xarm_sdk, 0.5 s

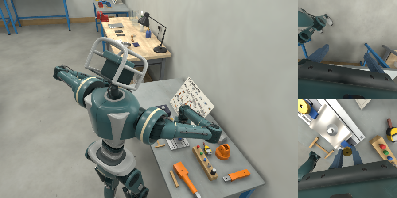R 430 -221 892, 1 0 -100, 39 -92 0, 27. L 300 344 930, 0 0 -100, 71 70 0, 110. Base. Camera -530 -558 1956, 66 43 -62, 57 -82 5
right.set_servo_cartesian([430.0, -220.7, 891.8, -179.9, -0.4, 22.7])
right.set_gripper_position(209)
left.set_servo_cartesian([300.2, 343.5, 930.4, 179.9, 0.3, 134.8])
left.set_gripper_position(850)
base.move(0.0, 0.0, 0.0)

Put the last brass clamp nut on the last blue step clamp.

right.set_servo_cartesian([429.5, -220.8, 879.6, -180.0, -0.3, 22.7])
right.set_gripper_position(3)
left.set_servo_cartesian([300.3, 343.6, 930.3, 179.9, 0.3, 134.8])
